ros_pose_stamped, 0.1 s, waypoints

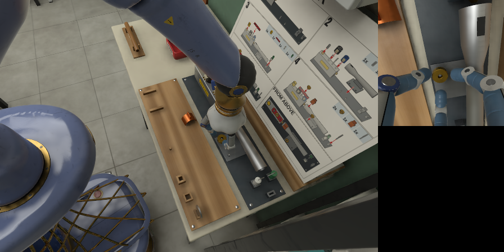R 529 -151 40, 9 0 -100, 64 -77 5, 32, tips 0 -24 147, 20 12 147, -21 12 147. Base. Camera 278 -332 593, 29 40 -87, 82 -57 2
pose: {position: {x: 0.5290, y: -0.1509, z: 0.0402}, orientation: {x: 0.939, y: 0.340, z: 0.041, w: 0.012}}
gripper: {position: 0.0320}
thumb: {thumb_x: 0.0000, thumb_y: -0.0243, thumb_z: 0.1469}
index: {index_x: 0.0205, index_y: 0.0123, index_z: 0.1468}
middle: {middle_x: -0.0206, middle_y: 0.0118, middle_z: 0.1469}
base: {forward: 0.0000, left: 0.0000, turn_left: 0.000}

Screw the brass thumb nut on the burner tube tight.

pose: {position: {x: 0.5293, y: -0.1508, z: 0.0401}, orientation: {x: 0.765, y: 0.641, z: 0.046, w: 0.033}}
gripper: {position: 0.0322}
thumb: {thumb_x: 0.0000, thumb_y: -0.0244, thumb_z: 0.1475}
index: {index_x: 0.0208, index_y: 0.0123, index_z: 0.1470}
middle: {middle_x: -0.0212, middle_y: 0.0117, middle_z: 0.1470}
